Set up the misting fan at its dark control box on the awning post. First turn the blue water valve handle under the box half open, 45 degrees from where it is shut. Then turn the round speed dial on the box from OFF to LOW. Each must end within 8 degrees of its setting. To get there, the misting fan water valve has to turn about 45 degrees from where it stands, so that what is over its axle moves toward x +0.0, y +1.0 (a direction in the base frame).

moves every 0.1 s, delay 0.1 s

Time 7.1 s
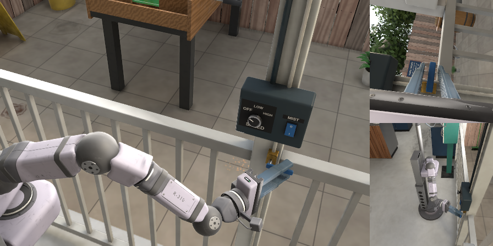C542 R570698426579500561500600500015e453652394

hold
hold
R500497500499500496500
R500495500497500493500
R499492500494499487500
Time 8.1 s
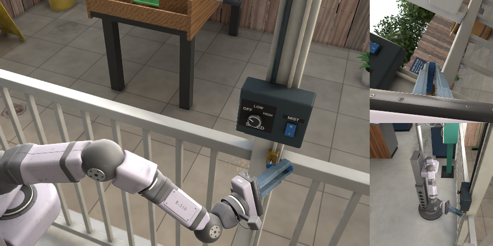C542 R569694426577484562529595488016e455657393

R495489503491499479500
R495490503491499480500
R494490503491499480500
R494491504491499480500
R494492503492499484500
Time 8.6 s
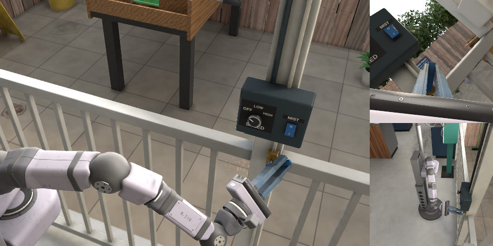C542 R567690427568466565561575475016e458668392

R495494503494500488500
R496495502496500492500
hold
R498497502
hold
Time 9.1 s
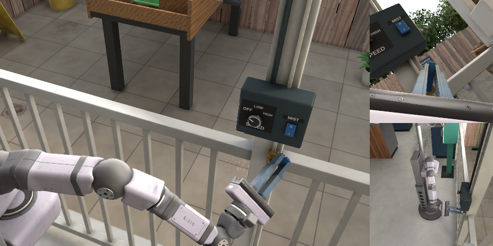C542 R566689427565463567568568472016e459671392

R499499500500500500500
hold
hold
hold
R499499500500500500500
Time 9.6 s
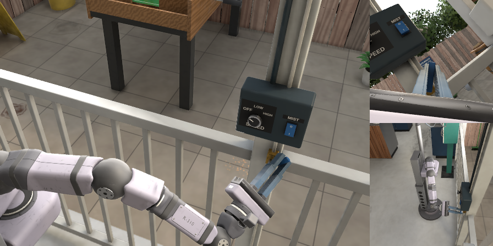C542 R566689427565464567567569472015e459670392

hold
hold
hold
hold
R499498501500500499530
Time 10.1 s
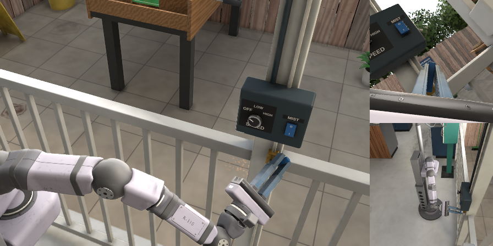C542 R566689427565464567567569472016e459671392

hold
R498499499
R498501495499500500500
R494500487498500499500
R488496481497499498520
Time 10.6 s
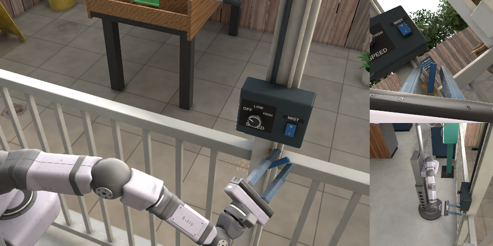C542 R565688426564463567568567472046e459670391

R483489480492497496500
R480483484486495494500
R477476488484494493500
R475470493484494493500
R475465497484494492500
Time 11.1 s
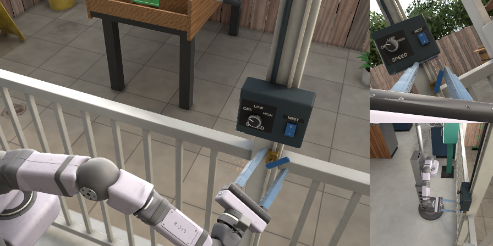C542 R555679417556472578577553465066e454661383

R476463501484494492500
R478464505484493492500
R480468508484493492500
R486475511484494493500
R491481513485495493500
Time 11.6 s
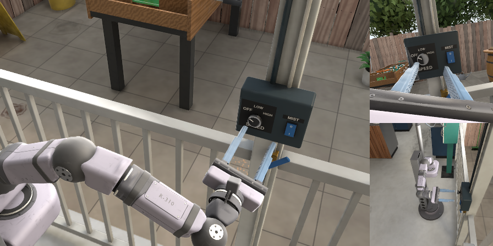C542 R543660419543490590588529462066e446644382

R497487517490496494500
R502493519494497497500
R505497516
R504499511
R502500505
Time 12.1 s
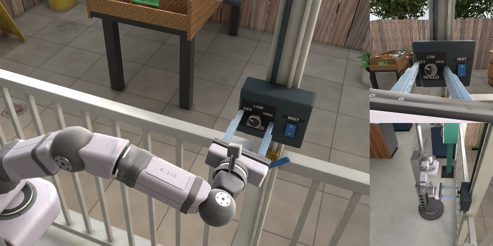C542 R542655428537500593591517463066e445641386

hold
hold
R500500500500500500460
R500500500500500500460
R500500500500500500460
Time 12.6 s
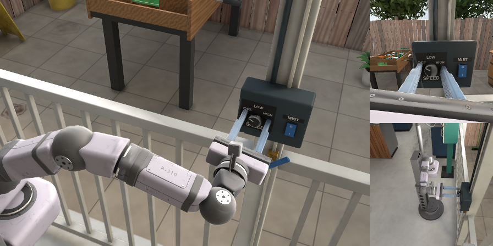C542 R542655428537500593591518463035e445641386

R500500500500500500490
R500500500501500501490
R500500500503500508490
R500500500507500516500
R500500500511500523500
